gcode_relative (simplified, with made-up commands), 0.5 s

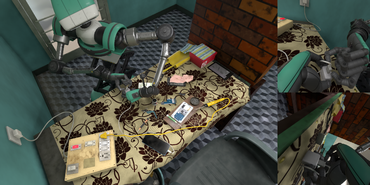R 266 344 62, 51 78 -36, -84 54 -2, 14, tips 17 27 107, 17 68 108, 6 44 74, -10 41 65, -22 40 58. L 267 340 29, -42 -63 -65, -83 55 0, 32, tips 14 -20 125, 25 -67 126, 10 -68 126, -10 -43 56, -22 -41 51. Camera 799 755 937, -50 -30 -81, -44 90 -7

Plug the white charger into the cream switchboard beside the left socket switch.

T1 G91 G1 X-13.0 Y-28.4 Z14.7 A0.0 B0.0 C0.0 S20.1
T1 M100 (thumb) 0.1 -4.3 0.0
T1 M100 (index) -1.4 3.3 -0.3
T1 M100 (ring) 0.0 -1.1 0.3
T1 M100 (little) 1.0 -0.4 1.4
T2 G91 G1 X0.0 Y0.0 Z0.0 A0.0 B0.0 C0.0 S17.6
